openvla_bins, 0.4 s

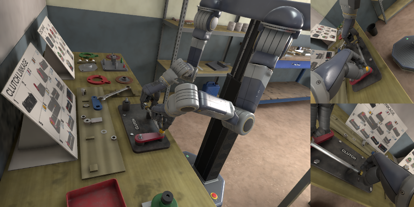R -39 16 900, -27 85 46, -90 -5 -43, 13, tips 15 27 125, 15 67 125, 7 43 74, -10 40 66, -21 39 60. L 32 93 745, -16 83 53, 34 55 -76, 0, tips 15 -42 123, 24 -56 126, 6 -54 122, -10 -41 60, -22 -41 54. Base. Camera 527, 15 -85 -51

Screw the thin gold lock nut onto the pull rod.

130 127 129 94 77 204 33 128 128 128 128 128 128 128 128 128 128 128 128 128 128 128 128 128 128 128 128 128 1 128 128 128 128 128 128 128 128 128 128 128 128 128 128 128 128 128 128
